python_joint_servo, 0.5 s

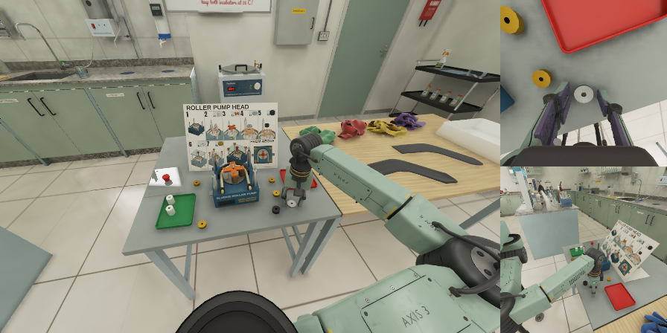R joints 89 94 -84 113 -83 94 -132, 605 -243 800, -1 0 -100, -40 -92 0, 47. Torso joints 572. Base. Camera 240 -15 1311, 75 -13 -65, -18 -98 0
arm.servo_j([1.560, 1.649, -1.474, 1.976, -1.457, 1.635, -2.307])
arm.gripper.move(0.047)
torso.move(0.572)
base.move(0.000, 0.000, 0.000)

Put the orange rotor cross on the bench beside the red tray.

arm.servo_j([1.507, 1.783, -1.295, 1.891, -1.276, 1.763, -2.330])
arm.gripper.move(0.091)
